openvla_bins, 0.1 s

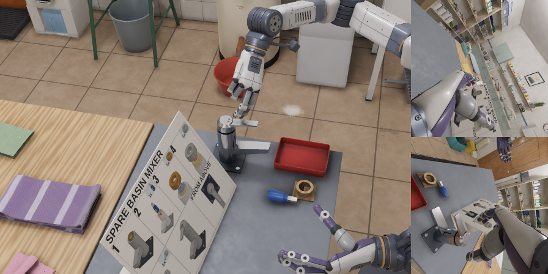R 89 -96 1429, -41 63 66, 2 73 -68, 81, tips 15 -2 124, 24 92 126, 6 96 125, -10 40 67, -21 39 60. L 186 184 1018, -78 -52 35, 62 -70 35, 96, tips 15 12 123, 21 -106 124, 4 -106 125, -13 -107 122, -28 -104 102. Camera 1218, -7 -68 -73

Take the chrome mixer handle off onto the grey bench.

124 134 135 128 128 128 194 128 129 128 128 128 128 128 127 128 128 128 128 128 128 128 128 128 128 128 128 128 255 128 128 128 128 128 128 128 128 128 128 128 128 128 128 128
